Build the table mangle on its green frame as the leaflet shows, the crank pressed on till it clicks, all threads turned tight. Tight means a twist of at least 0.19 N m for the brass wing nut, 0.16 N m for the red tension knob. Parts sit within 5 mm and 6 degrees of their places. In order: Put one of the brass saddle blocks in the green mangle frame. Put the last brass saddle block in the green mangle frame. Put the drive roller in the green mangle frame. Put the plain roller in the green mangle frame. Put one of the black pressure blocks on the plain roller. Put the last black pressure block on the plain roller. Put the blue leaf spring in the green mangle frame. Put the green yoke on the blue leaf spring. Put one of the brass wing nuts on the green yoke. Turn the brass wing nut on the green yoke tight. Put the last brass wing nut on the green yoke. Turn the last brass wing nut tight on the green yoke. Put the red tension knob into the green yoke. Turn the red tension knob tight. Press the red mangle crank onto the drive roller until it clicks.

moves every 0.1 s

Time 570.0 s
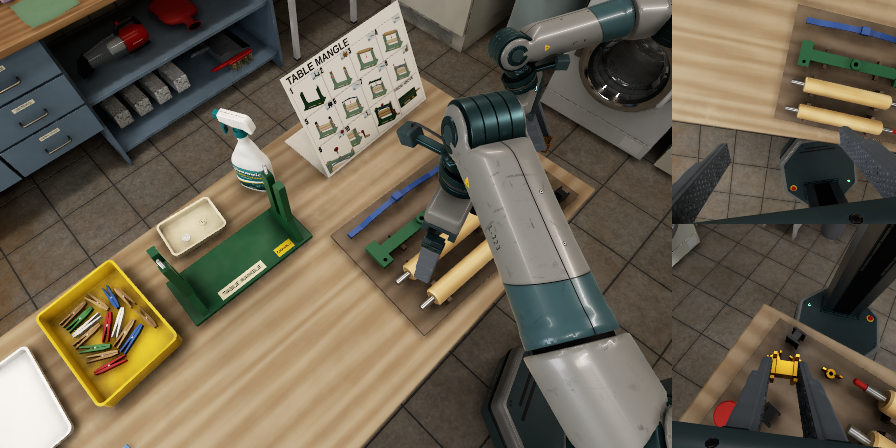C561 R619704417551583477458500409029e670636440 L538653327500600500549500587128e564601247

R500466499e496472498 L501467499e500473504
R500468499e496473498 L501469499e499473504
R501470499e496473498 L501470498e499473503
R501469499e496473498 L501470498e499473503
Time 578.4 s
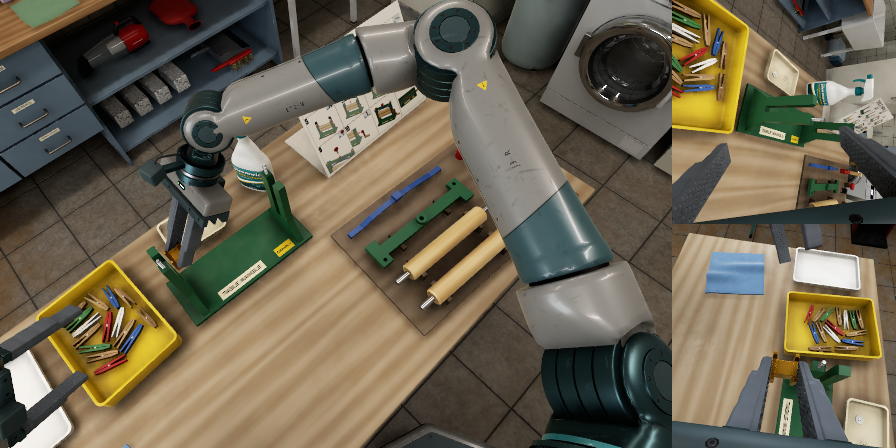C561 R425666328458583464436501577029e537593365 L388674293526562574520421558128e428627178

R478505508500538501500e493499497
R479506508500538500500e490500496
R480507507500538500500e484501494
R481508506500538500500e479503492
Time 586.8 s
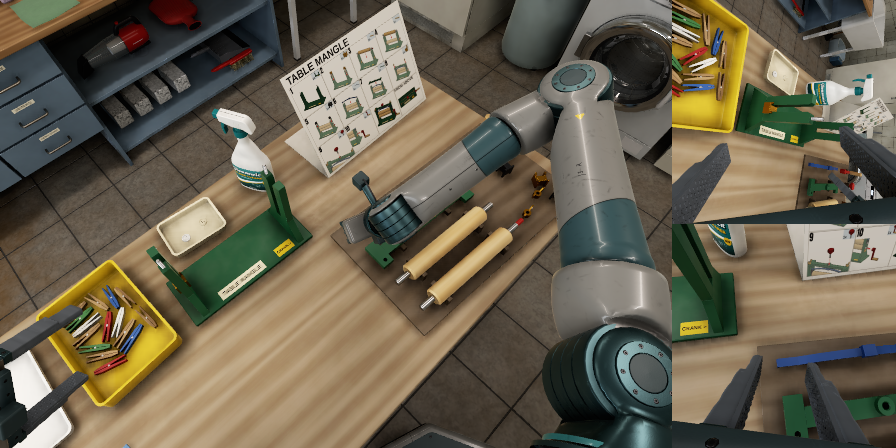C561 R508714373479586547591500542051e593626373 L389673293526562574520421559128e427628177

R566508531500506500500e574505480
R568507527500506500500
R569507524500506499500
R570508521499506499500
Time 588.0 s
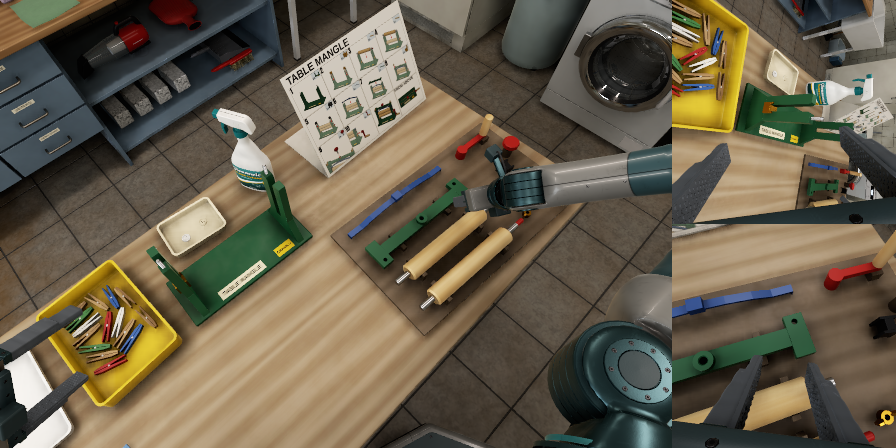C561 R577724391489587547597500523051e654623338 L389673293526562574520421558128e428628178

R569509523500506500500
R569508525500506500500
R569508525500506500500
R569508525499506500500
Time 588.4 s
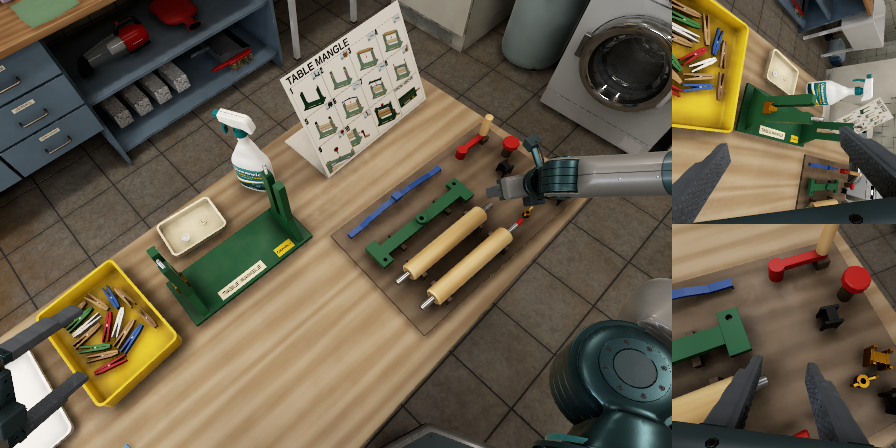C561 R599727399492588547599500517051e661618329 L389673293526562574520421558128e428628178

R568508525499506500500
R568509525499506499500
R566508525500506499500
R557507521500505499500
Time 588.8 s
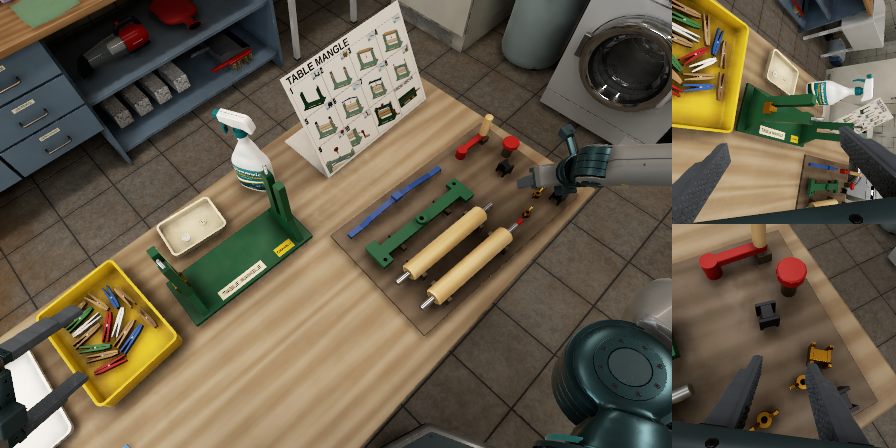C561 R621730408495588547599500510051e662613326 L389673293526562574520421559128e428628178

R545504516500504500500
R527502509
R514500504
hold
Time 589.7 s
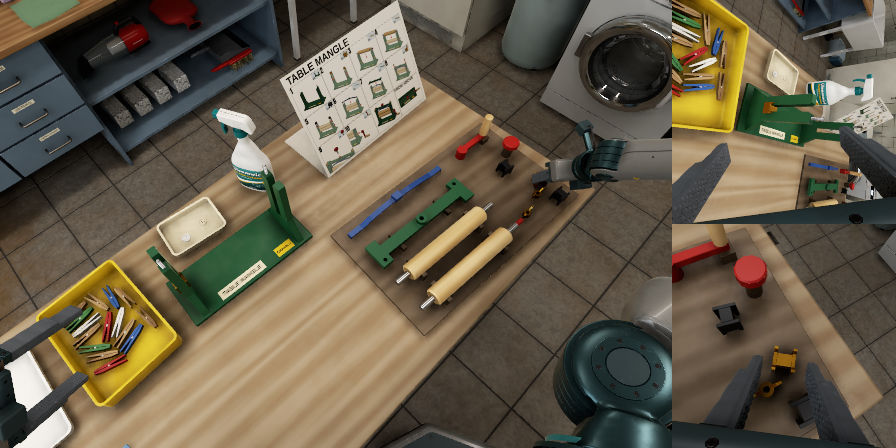C561 R630733412496588547600500507051e661612328 L389673293526562574520421559128e428628178

R500518509500501499500
R500516508
R500512506
R500506503501500500500
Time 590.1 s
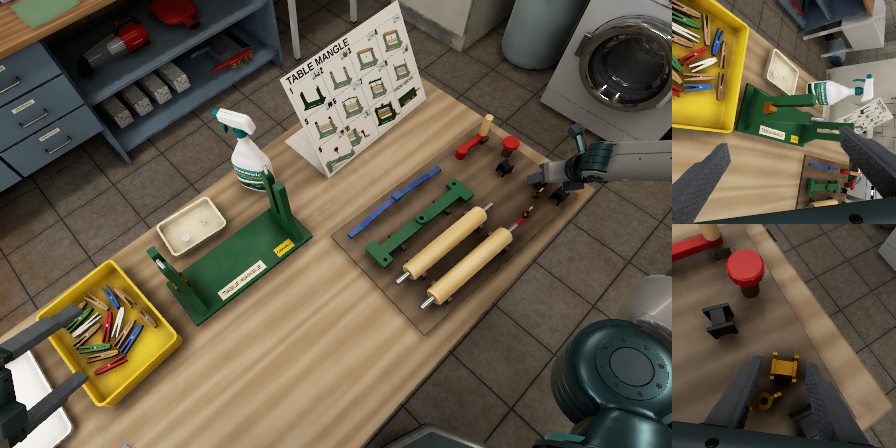C561 R630739415497588547600500507051e659617331 L389673293526562574520421559128e428628178

hold
hold
hold
hold
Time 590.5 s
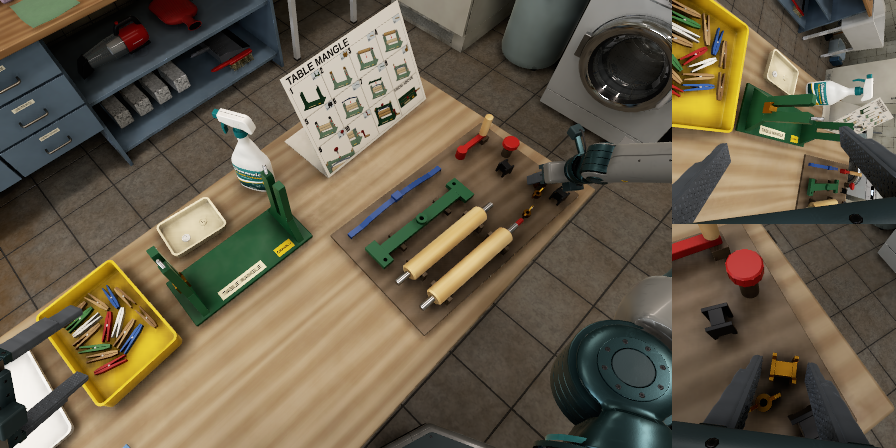C561 R630739415497588547600500507051e659618331 L389673293525562574520421559128e428628178

R500499499500500500460
R500499499500500500460
R500499499500500500467
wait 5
R501491499
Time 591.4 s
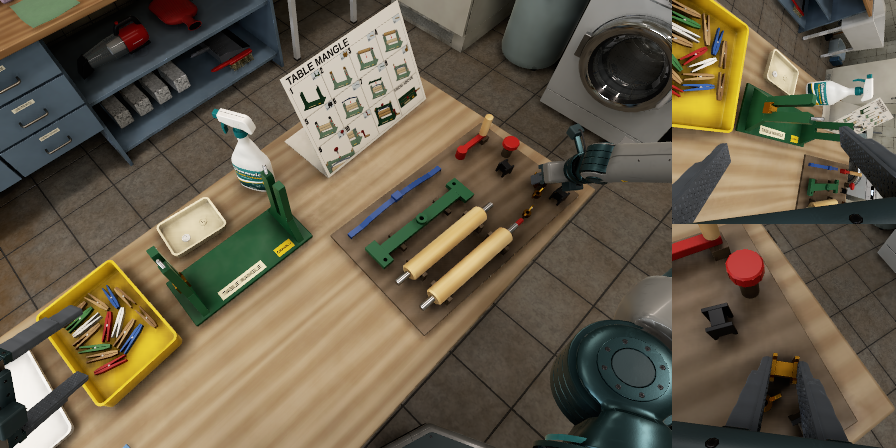C561 R630739415497588547600500507029e659618331 L389673293526562574520421559128e428628178

R500482499
R495471498
R488465496500498500500e497472500
R469465492500496500500e497476500
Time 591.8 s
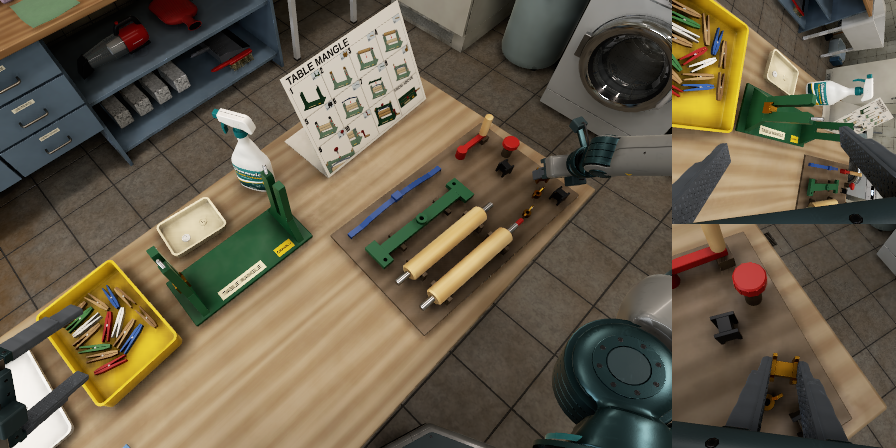C561 R628732415497588547600500507029e659612330 L389673293526562574520421559128e428628178

R453470490500494500500e495486504
R439475488500493500500e494496507
R433477487500493500500e492501511
R431478487500493501500e488500515
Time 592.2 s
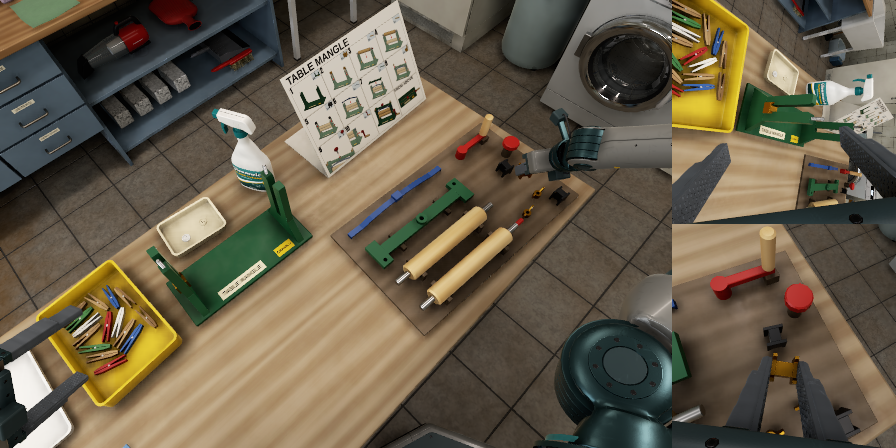C561 R611724412494588546599499514029e658609332 L389673293526562574520421559128e428628178

R431478486500492501500
R431478486500492501500
R431477486501492500500
R431477486501492500500
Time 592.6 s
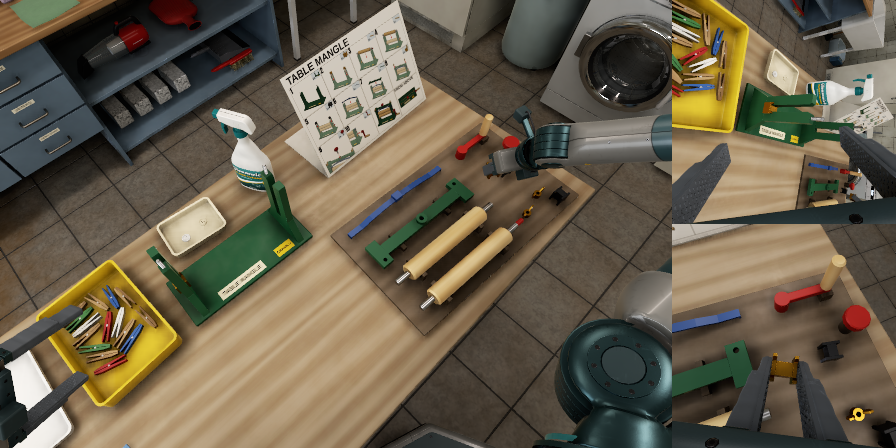C561 R588717408490588546598500522029e653609337 L389673293526562574520421559128e428628178

R432478486500492500500
R432478486500492501500
R432478486500493501500
R432478486500493501500
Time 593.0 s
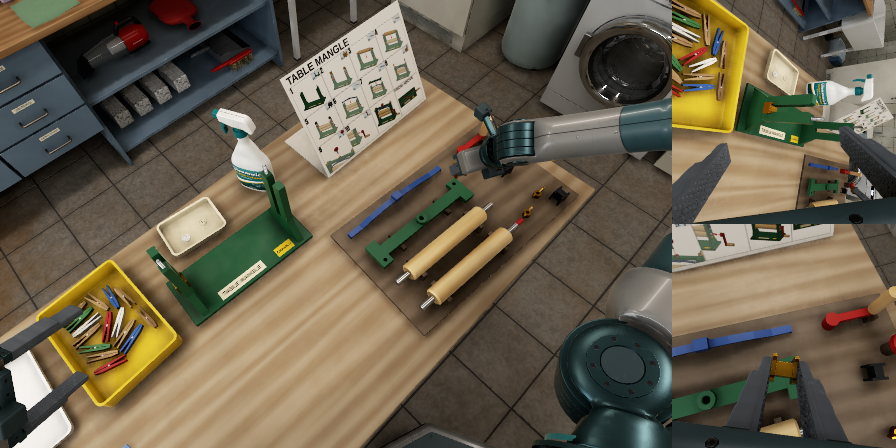C561 R566710405486588545595500531029e645611346 L389673293526562574520421559128e427628178

R431478486500493500500
R431478486500492500500
R431478485500492500500e458516531
R432477486501492500500e458518529
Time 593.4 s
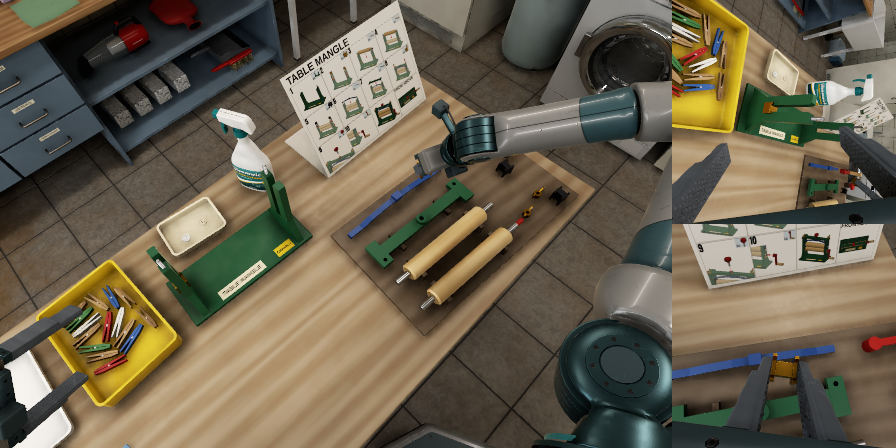C561 R543704401483589543592499538029e634614356 L389673293525562574520421559128e427628178

R432477486501492501500
R432477486501492501500
R431477486500492501500
R431477485500492500500
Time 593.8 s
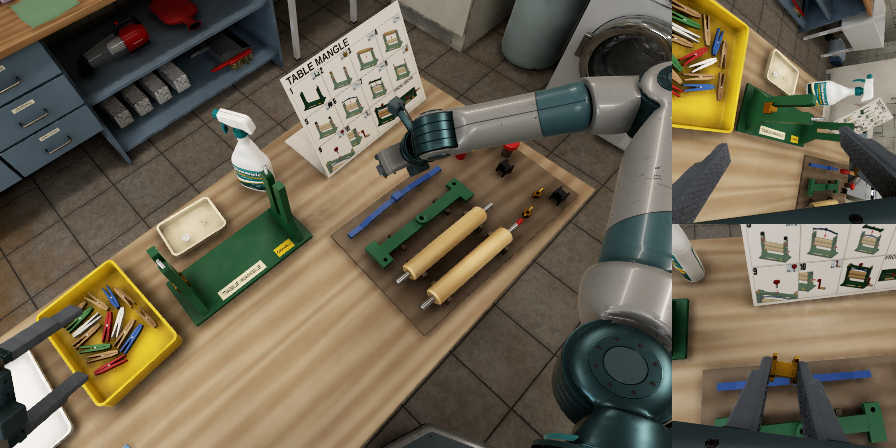C561 R521697397478588542589500546029e619620365 L389673293525562574520421559128e427628178

R431477485500493500500
R431477485501493501500
R432477486501493501500
R432477486501492501500
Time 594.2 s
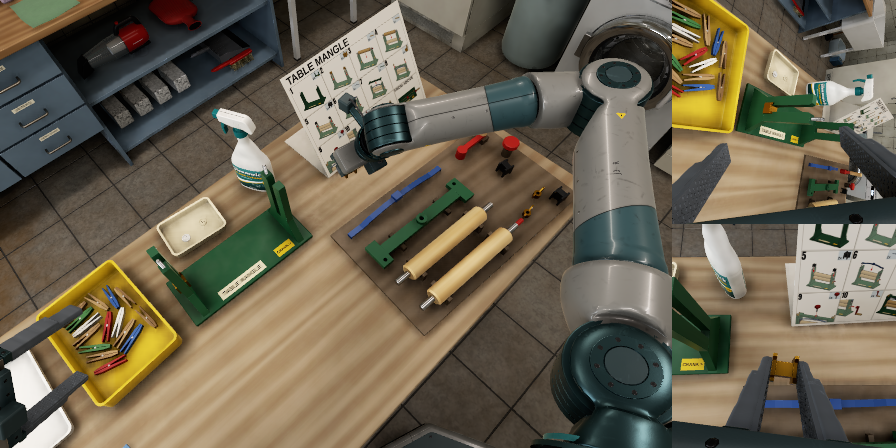C561 R498690393475588540585500553029e600624372 L389673293526562574520421559128e427628177

R432477485500492500500e434505512
R432477485500492500500
R432478485501492500500
R435480486501493501500
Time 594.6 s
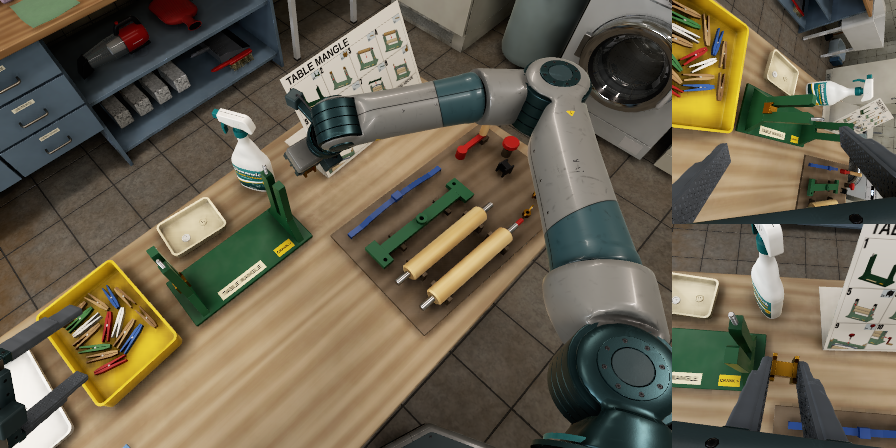C561 R476683389472588537579499561029e579625375 L389673293525562574520421559128e427627177

R441486487501494501500
R458498490500495501500
R477510493
R492512497
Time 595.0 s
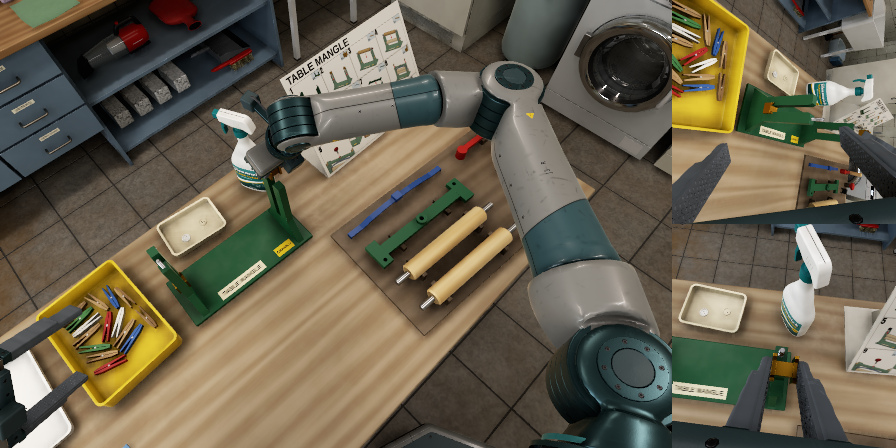C561 R460682386470588536576499565029e565626375 L388673293526562574520421559128e427627177

hold
hold
hold
hold
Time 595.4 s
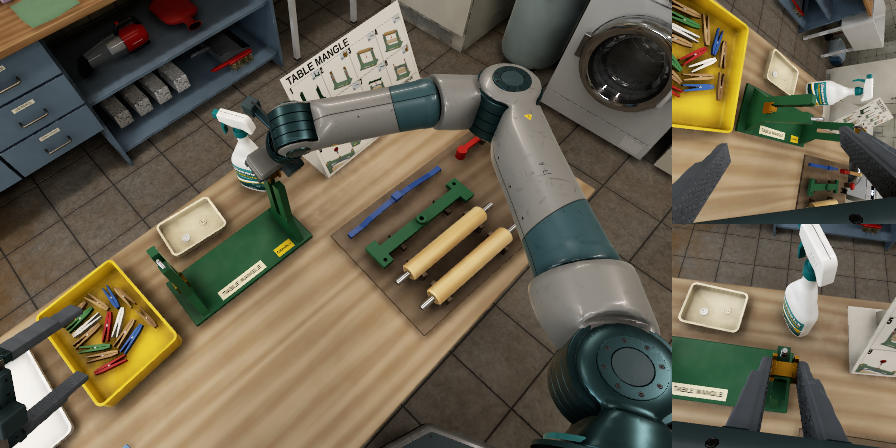C561 R459684387469588536575500566029e565627375 L389673293525562574520421559128e427627177

hold
hold
R501501498500501500500
R501505497
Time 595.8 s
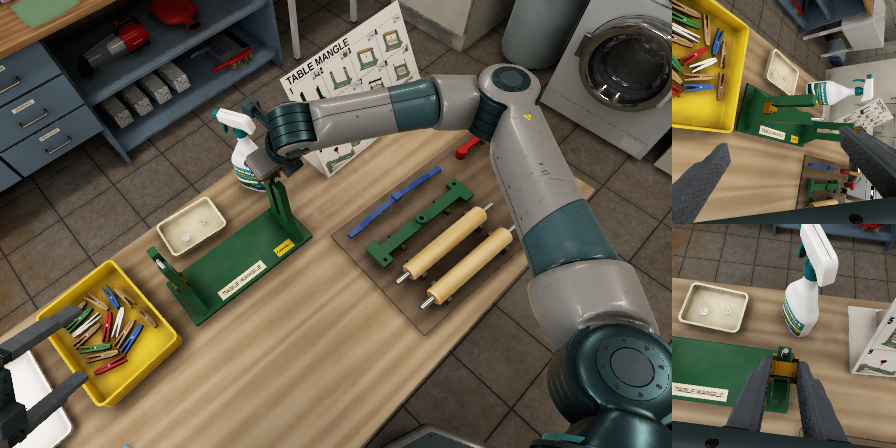C561 R459685386469588536576500565029e565627375 L389673293526562574520421559128e427627177

R501509497
R500511498
R501508498
R501504498
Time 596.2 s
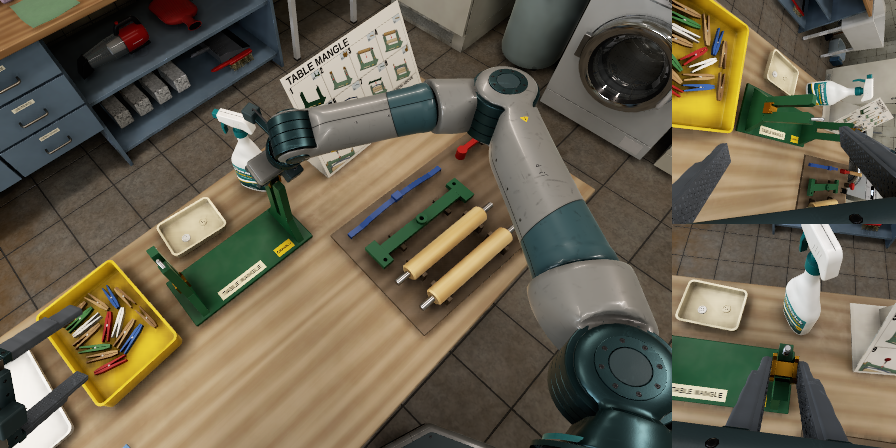C561 R459688386470588536576500565029e564628375 L389673293526562574520421559128e427627177

hold
hold
hold
R501511499
R501524499
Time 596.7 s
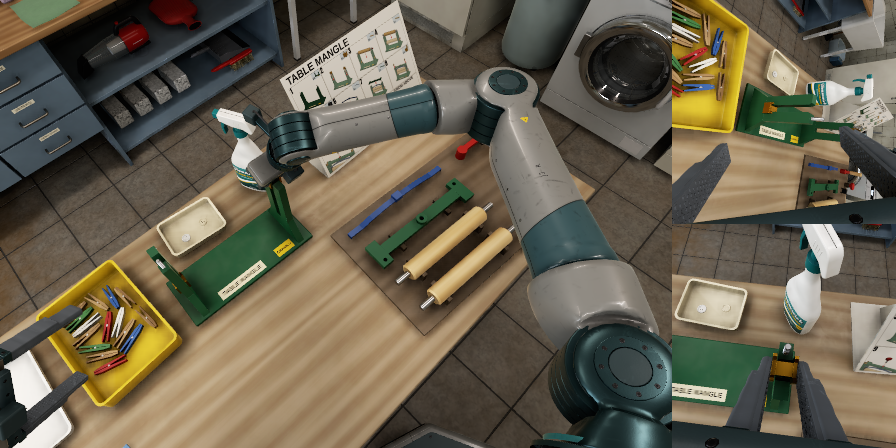C561 R459690386470588536576500565029e564629375 L389673293526562574520421559128e427627177

R501540499
R501548499e493515498
R501553498e493515498
R501553498
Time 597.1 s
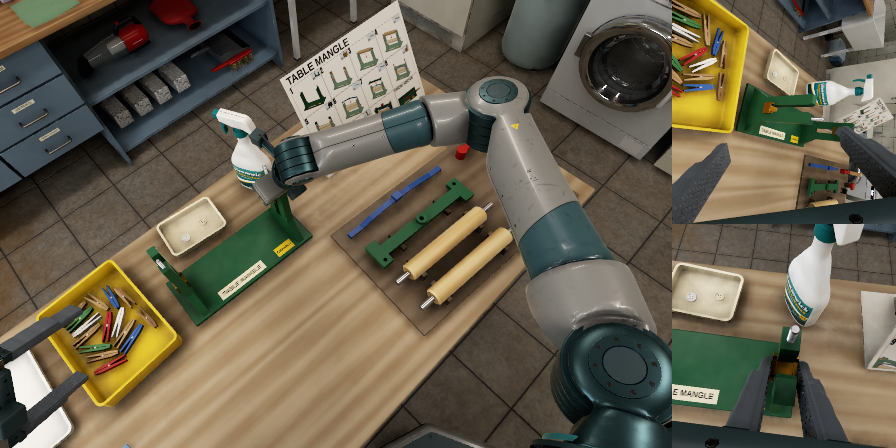C561 R459706386470588536576500565029e564633374 L389673293526562574520421559128e427627177

R501550498
R501544498
R501533499
R501522498
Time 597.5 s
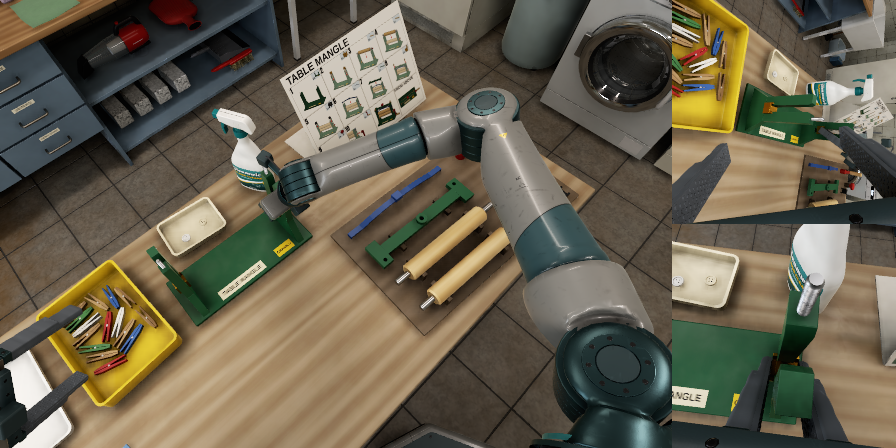C561 R459720386470588536576500565029e562638373 L389673293526562574520421559128e427627177

R501510499
hold
R501499499
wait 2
R501499499500500500522
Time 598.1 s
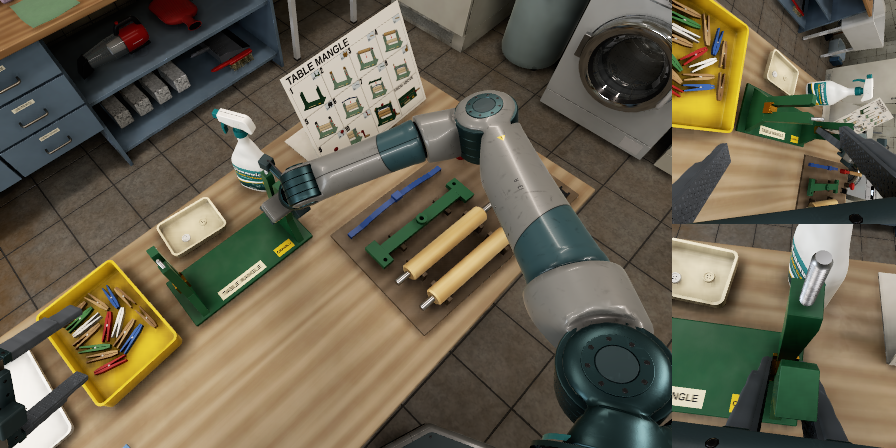C561 R459722386469588536576500565029e562639373 L389673293526562574520421559128e427627177

hold
hold
hold
R501497497
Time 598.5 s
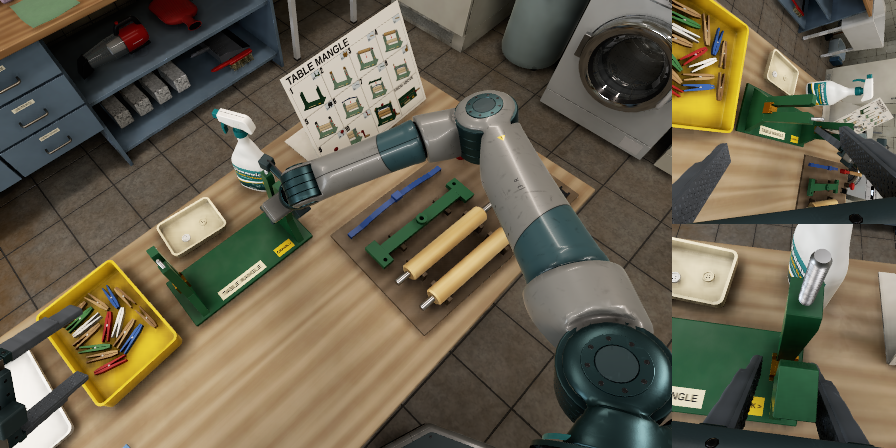C561 R459722386469588536576500565051e562640373 L389673293526562574520421559128e427627177

R505486493
R509474489
R514460484
R517452480
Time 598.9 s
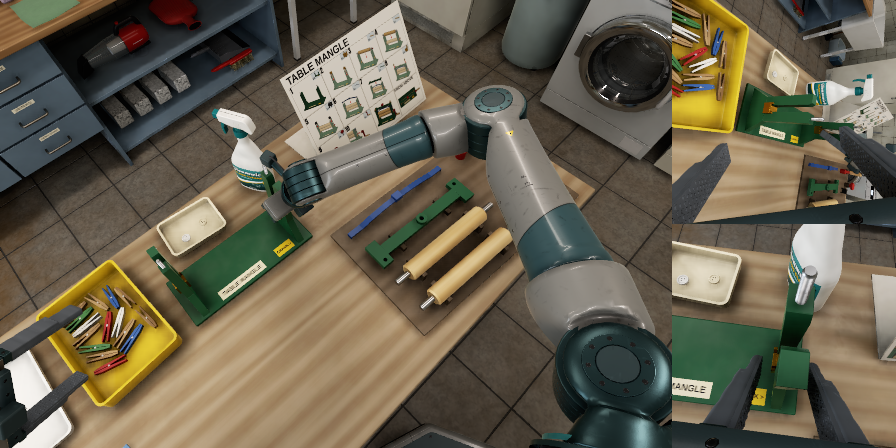C561 R462714383469588536576500565051e564637374 L389673293526562574520421559128e427627177

R518448478
R521448478500499499503
R529459478499494498500
R539472478497489497500
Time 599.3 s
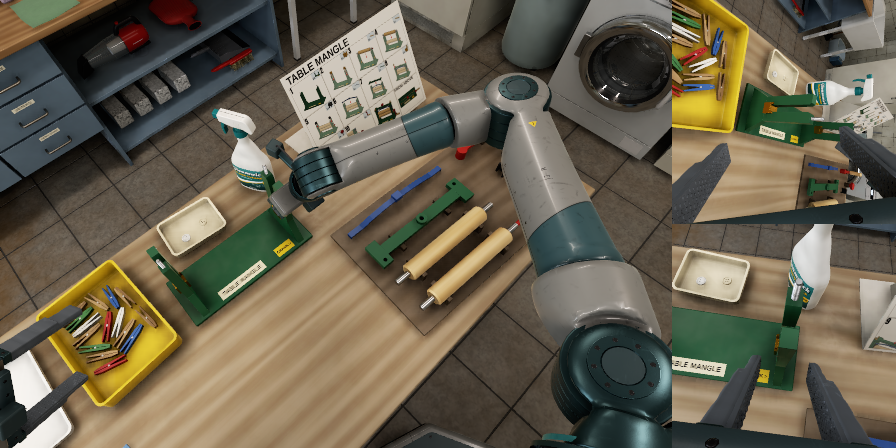C561 R469699376469588535574500567054e571632375 L389673293526562574520421558128e427627177

R548491480496483495500
R553504483495479494504
R556513484495477494500
R557516485495476494503
